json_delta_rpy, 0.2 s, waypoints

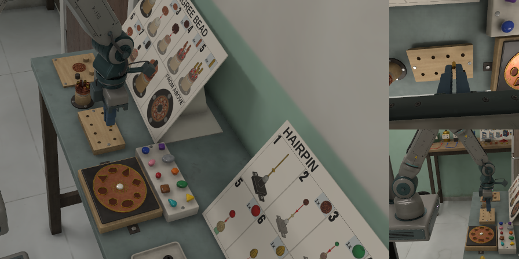R 456 70 74, 0 0 -100, -3 -100 0, 6. Base. Camera 105 -792 984, 41 59 -70, 88 -45 15

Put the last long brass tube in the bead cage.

{"arm": {"position": {"x": -9.3, "y": 45.4, "z": 17.9}, "rotation": {"roll": 0.1, "pitch": 0.0, "yaw": -0.1}, "grip": 0.06}, "base": {"forward": 0.1, "left": 0.0, "turn_left": 0.0}}
